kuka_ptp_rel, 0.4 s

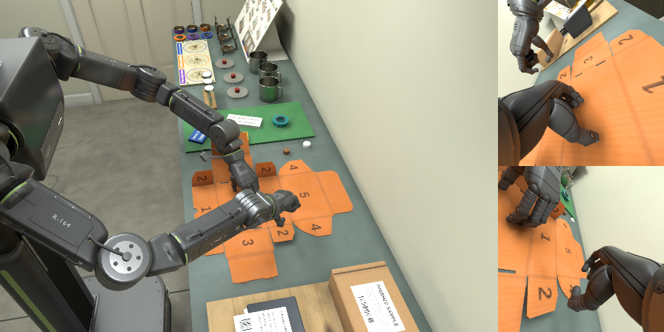R joints 53 29 -65 68 65 -29 -32, 666 -111 73, 40 -1 -92, 53 82 23, 18, tips 14 18 91, 14 60 92, 5 36 63, -8 34 56, -18 33 50. L joints 52 23 -73 71 72 -44 -23, 557 24 14, 0 -1 -100, -47 89 -1, 56, tips 13 -2 104, 17 -72 105, 4 -71 105, -10 -74 102, -23 -74 92. Torso joints 830. Base. Camera 493 -759 889, 8 72 -69, 99 -13 -2

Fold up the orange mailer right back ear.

R: PTP_REL {A1 -4.30, A2 -4.45, A3 3.47, A4 -12.46, A5 14.94, A6 3.45, A7 -22.65}
L: PTP_REL {A1 0.00, A2 -0.03, A3 0.02, A4 -0.07, A5 0.04, A6 0.00, A7 -0.06}
L: GRIP(53.4)
